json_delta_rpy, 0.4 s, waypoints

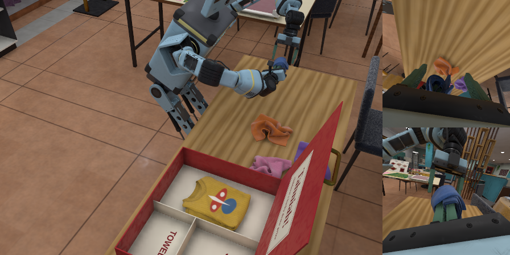R 519 -61 1069, 3 100 0, 92 -3 40, 4. L 518 20 1060, -2 -42 -91, 98 17 -10, 90. Base. Camera 785 -1650 2056, -32 67 -67, 90 43 0

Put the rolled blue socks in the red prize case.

{"right": {"position": {"x": 0.1, "y": -0.1, "z": -0.1}, "rotation": {"roll": 0.1, "pitch": 0.1, "yaw": 0.0}, "grip": 0.00}, "left": {"position": {"x": -2.1, "y": -12.6, "z": -9.8}, "rotation": {"roll": 14.7, "pitch": -2.0, "yaw": -7.4}}, "base": {"forward": 0.0, "left": -0.1, "turn_left": 0.0}}
